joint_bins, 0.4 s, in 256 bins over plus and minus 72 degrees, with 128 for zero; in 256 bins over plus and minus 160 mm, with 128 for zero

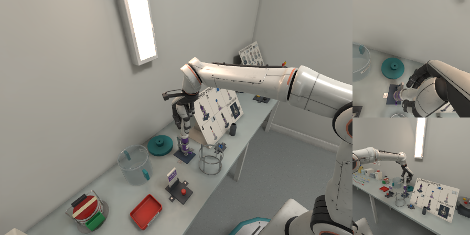R joints -13 9 87 -30 74 7, 626 124 210, -23 7 -97, 95 -20 -24, 36, tips 21 37 176, 33 95 178, 8 95 178, -14 57 93, -30 56 84. Torso joints 345. Base. Camera 159 446 702, 68 -42 -60, -57 -81 -9

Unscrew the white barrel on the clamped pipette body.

125 140 111 101 172 194 68 128 128 128 128 128 128 128 128 128 128 128 128 128 128 128 128 128 128 128
